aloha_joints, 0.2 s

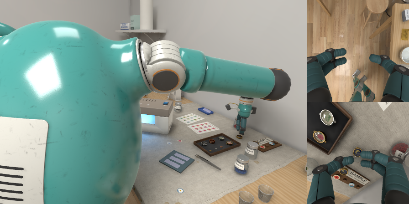R joints 44 79 -38 72 85 -77 9, 460 -557 791, 0 0 -100, 99 -14 0, 13, tips 0 -17 129, 12 13 130, -12 13 131. L joints 57 119 -47 135 -100 66 -2, 378 441 983, 34 25 -91, 64 -77 2, 50, tips 0 34 131, 12 -32 132, -12 -33 132. Torso joints 452. Base. Camera -426 -311 1226, 92 19 -33, 20 -98 1
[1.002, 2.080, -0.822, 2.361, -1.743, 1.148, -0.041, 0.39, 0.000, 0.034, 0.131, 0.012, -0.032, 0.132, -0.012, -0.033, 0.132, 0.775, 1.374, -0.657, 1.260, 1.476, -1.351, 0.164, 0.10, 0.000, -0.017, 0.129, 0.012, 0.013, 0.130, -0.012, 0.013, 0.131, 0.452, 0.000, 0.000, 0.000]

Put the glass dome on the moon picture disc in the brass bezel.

[1.002, 2.081, -0.822, 2.361, -1.743, 1.148, -0.041, 0.39, 0.000, 0.034, 0.131, 0.012, -0.033, 0.132, -0.012, -0.033, 0.132, 0.768, 1.354, -0.663, 1.245, 1.464, -1.332, 0.159, 0.00, 0.000, -0.014, 0.128, 0.012, 0.010, 0.129, -0.012, 0.010, 0.129, 0.452, 0.000, 0.000, 0.000]
